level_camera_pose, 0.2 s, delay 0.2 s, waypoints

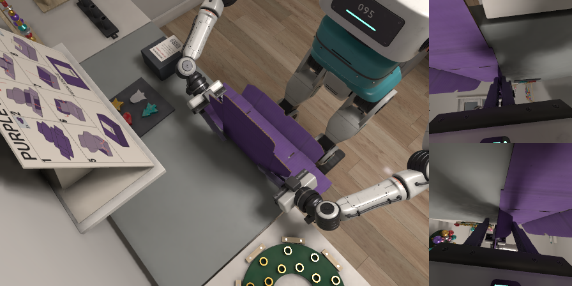R 53 926 466, 59 47 -66, 77 -7 63, 64. L 156 926 338, -53 47 71, -77 7 -63, 8. Base. Camera 1767, 0 91 41, 100 0 0
R513731366559547434577493563064 L539731334447547571423507437008 B500500500

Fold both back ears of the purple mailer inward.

R516731369558548434577493564104 L542731336447548570423507437088 B499500500
